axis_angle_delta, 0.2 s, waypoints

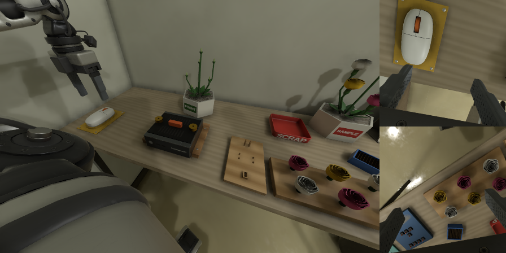R 359 -184 1023, 0 0 -100, 0 100 0, 110. L 195 536 937, 0 0 -100, 35 -93 0, 80. Base. Head 40 40. Camera 105 55 1119, 59 49 -64, 64 -77 0

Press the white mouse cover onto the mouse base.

done
